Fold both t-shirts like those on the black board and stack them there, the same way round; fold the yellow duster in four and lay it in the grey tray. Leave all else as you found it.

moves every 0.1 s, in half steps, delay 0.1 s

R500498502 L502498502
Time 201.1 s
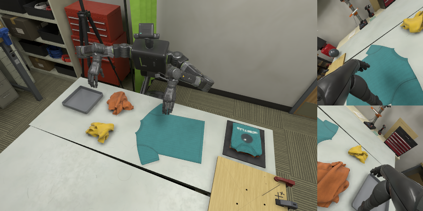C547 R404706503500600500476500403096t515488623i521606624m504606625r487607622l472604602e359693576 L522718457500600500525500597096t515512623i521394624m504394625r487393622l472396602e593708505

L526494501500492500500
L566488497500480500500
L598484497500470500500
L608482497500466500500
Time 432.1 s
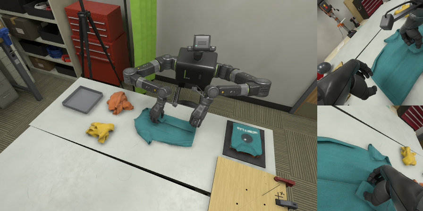C547 R512745451518597519433526431031t515524624i521570625m504570625r487570622l472571610e459698510 L566724430500600500563500577030t515476624i521431625m504431625r487430622l472428609e661673458

hold
R500496500
hold
R498496502
hold
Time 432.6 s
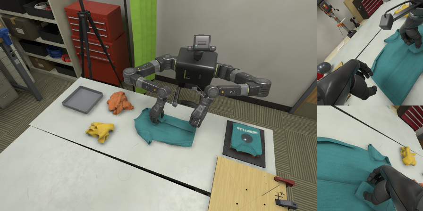C547 R512745450518597519433526431031t515524624i521570625m504570625r487570622l473572609e459698510 L566724430500600500563500577030t515476624i521431625m504431625r487430622l472428609e661673458

R496496500
R494496498498500502500
R488494495
R486494495496500504500
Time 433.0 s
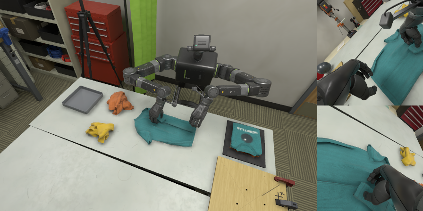C547 R511745450517597518432525431031t515524624i521570625m504570625r487570622l473572609e459698510 L566724430500600500563500577030t515476624i521431625m504431625r487430622l472428609e661673458

R486494493496500504500
R488494495496500504500
R486494495496500504500
R486494495496500504500
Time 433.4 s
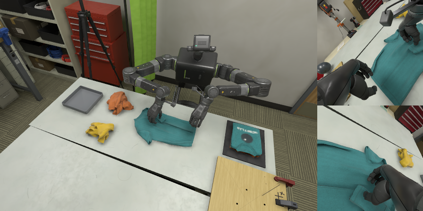C547 R508744449515598516432522430031t515524624i521570625m504570625r487570622l473572609e458698511 L566724430500600500563500577030t515476624i521431625m504431625r487430622l472428609e661673458

R486496495496500504500
R486494493496500504500
R484490495496496504500
R478478501494484504500
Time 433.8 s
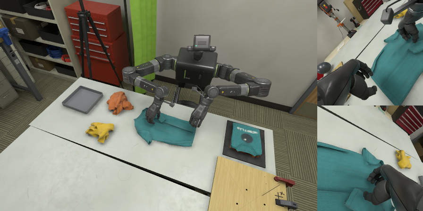C547 R505744447512598513431518429031t515524624i521570625m504570625r487570622l473572609e458697512 L566724430500600500563500577030t515476624i521431625m504431625r487430622l472428609e661673458

R470468507492472504500
R465464510492466504500
R465464510492466504500
R468464508492466504500
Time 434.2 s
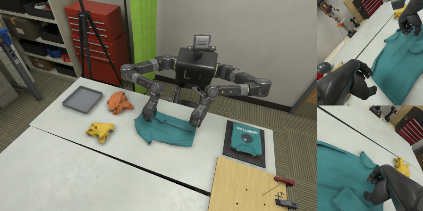C547 R499738448508599510445513417031t515524624i521570625m504570625r487570622l473572609e453696519 L566724430500600500563500577030t515476624i521431625m504431625r487430622l472428609e661673458

R468464508492466504500
R468464508492466504500e477490551
R465462510492466502500
R466464508492466502500
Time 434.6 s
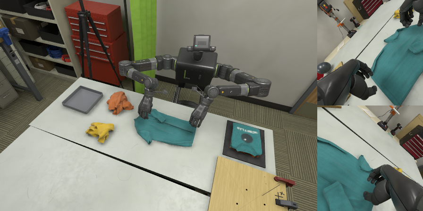C547 R492732449503600506466507406031t515524624i521570625m504570625r487570622l473572609e449695529 L566724430500600500563500577030t515476624i521431625m504431625r487430622l472428609e661674458

R466462508492466504500
R466464508492466504500
R472468509492472504500
R484482505494484502500
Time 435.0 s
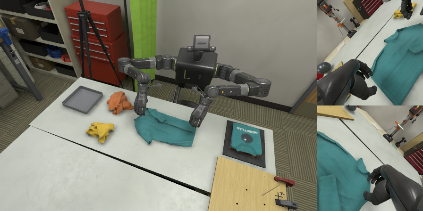C547 R485725451500600501488501401031t515524624i521570625m504570625r487570622l473572609e446694538 L566724430500600500563500577030t515476624i521431625m504431625r487430622l472428609e661674458

hold
hold
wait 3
R504498504502500500500
hold
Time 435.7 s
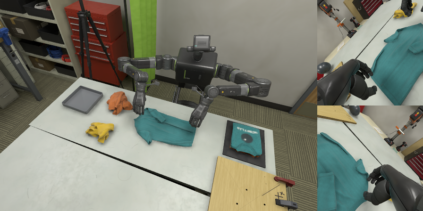C547 R483724451500600499492499400031t515524624i521570625m504570625r487570622l473572609e445695541 L566724430500600500563500577030t515476624i521431625m504431625r487430622l472428609e661674458

hold
hold
R512504505502514498500
R524512509506526496500
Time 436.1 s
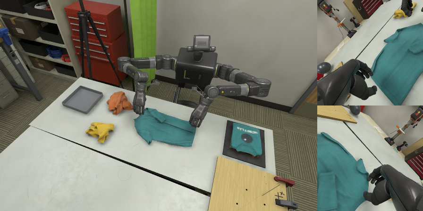C547 R483724451500600500492500400031t515524624i521570625m504570625r487570622l473572609e445695541 L566724430500600500563500577030t515476624i521431625m504431625r487430622l472428609e661674458

R531518512508534496500
R531518512508536496500
R531518514508536496500
R531518514508534496500
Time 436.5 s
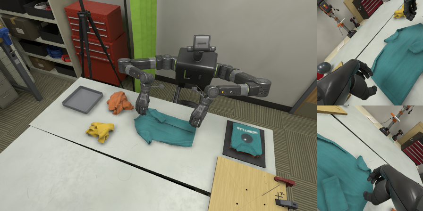C547 R489727453504600505470506405031t515524624i521570625m504570625r487570622l473572609e446694536 L566724430500600500563500577030t515476624i521431625m504431625r487430622l472428609e661674458

R531518514510534496500e512492465
R531518514510534496500
R529516513508534496500
R531518514508534494500
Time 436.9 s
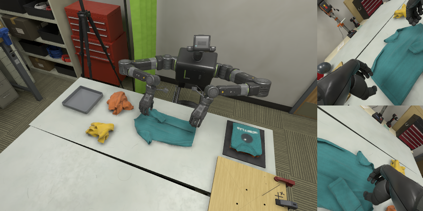C547 R495731456508599510449513415031t515524624i521570625m504570625r487570622l473572609e449693530 L566724430500600500563500577030t515476624i521431625m504431625r487430622l472428609e661674458

R529518513508536494500
R529518513510536496500
R529518513510534496500
R529518511508532496500
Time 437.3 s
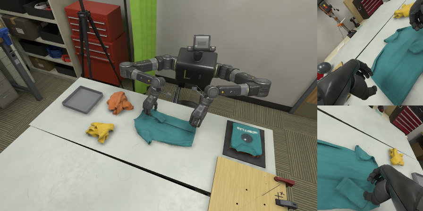C547 R501735458514598513430519431031t515524624i521570625m504570625r487570622l473572609e452694522 L566724430500600500563500577030t515476624i521431625m504431625r487430622l472428609e661674458

R522520509506522496500
R512520505
R506522502e500504498
R506522502
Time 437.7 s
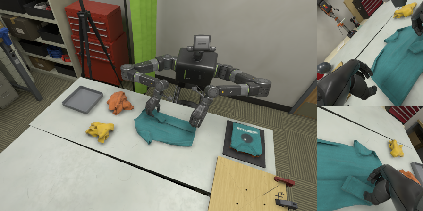C547 R504740460518597514423523441031t515524624i521570625m504570625r487570622l473572609e454695517 L566724430500600500563500577030t515476624i521431625m504431625r487430622l472428609e661674458

R506520502
R504522502
R504520500
R504520502
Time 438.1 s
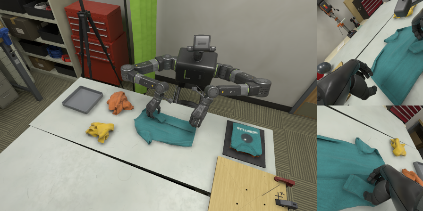C547 R505745460518597514423523441031t515524624i521570625m504570625r487570622l473572609e454696517 L566724430500600500563500577030t515476624i521431625m504431625r487430622l472428609e661674458

R504512502
hold
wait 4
R500496500
hold
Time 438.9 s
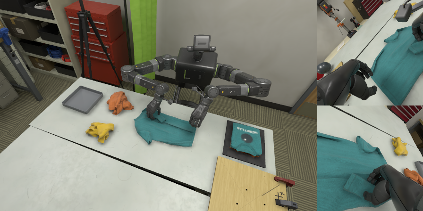C547 R506747460518597514423523441031t515524624i521570625m504570625r487570622l473572609e454698517 L566724430500600500563500577030t515476624i521431625m504431625r487430622l472428609e661674458

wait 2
R500498500t500506500i500496500m500496500r500494500l500495500
hold
R498498500i500496500m500496500r500494500l500495500
R498498500t500505500i500496500m500495500r500494500l500495500
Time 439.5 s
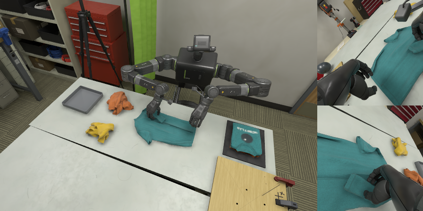C547 R505747459518597514423523440024t515528625i521567625m504567625r487565622l473568610e454698517 L566724430500600500563500577030t515476624i521431625m504431625r487430622l472428609e661674458

R498498500t500504500i500496500r500494500l500494500
R498498500t500505500i500495500m500495500r500494500l500494500
Rt500505500i500495500m500495500r500494500l500494500
R498498500t500505500i500495500m500495500r500494500l500494500
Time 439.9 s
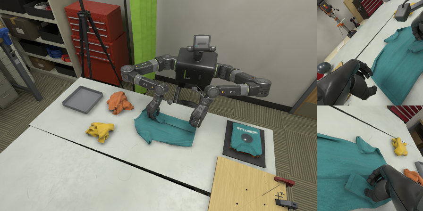C547 R505747459518597514423523440014t515533625i521562625m504562625r487558622l472561610e454698517 L566724430500600500563500577030t515476624i521431625m504431625r487430622l472428609e661674458

Rt500505500i500495500m500495500r500494499l500494500
R498498500t500505500i500495500m500495500r500494499l500494500
R500498500t500505500i500495500m500495500r500494500l500494500
Rt500506500i500494500m500495500l500495500
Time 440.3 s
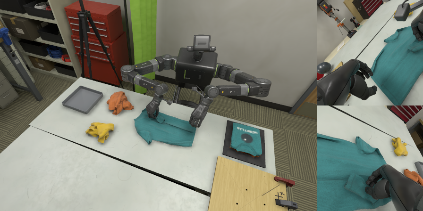C547 R504747459518597514423523440002t515539625i521556626m504555625r487551621l472554610e454698517 L566724430500600500563500577030t515476624i521431625m504431625r487430622l472428609e661674458

Rt500507499i500493499m500494500
Rt500506499i500492498m500494499
Rt500510497i499493498m500497498
Rt502523492i498487495m501494496
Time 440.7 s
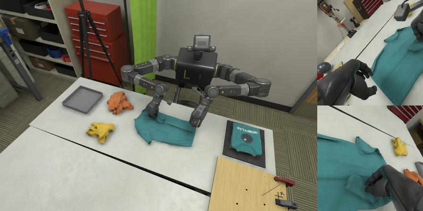C547 R504747459518597514423523441000t515538626i522553626m503552627r487547622l472549610e454698517 L566724430500600500563500577030t515476624i521431625m504431625r487430622l472428609e661674458

Rt504534485i498482492m501491495
Rt504538482i498479490m501489494
hold
hold
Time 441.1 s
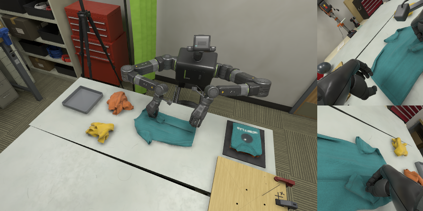C547 R504747459518597514423523440000t514540626i519553626m503552626r487547622l472549610e454698517 L566724430500600500563500577030t515476624i521431625m504431625r487430622l472428609e661674458

R494490500500506500500i499479491
R486482497500510498500
R482478495500514498500t505531484
R480478493502514496500
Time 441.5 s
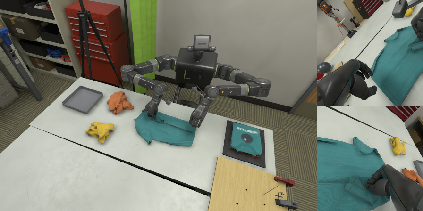C547 R503745458519597514421524444000t513545624i520548625m502554626r487547622l472549610e454697518 L566724430500600500563500577030t515476624i521431625m504431625r487430622l472428609e661674458

R482478493502514498500
R482480495502512498500
R482492495502514496500m503487494
R478502495502516494500
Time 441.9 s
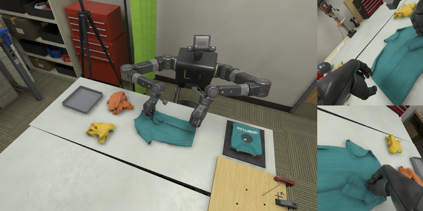C547 R499741457522597513416526452000t512546624i520548625m502555627r487547622l472549610e454696518 L566724430500600500563500577030t515476624i521431625m504431625r487430622l472428609e661674458

R478508495502516494500
R478510497502514496500
R480510497502514496500
R480510495502516494500
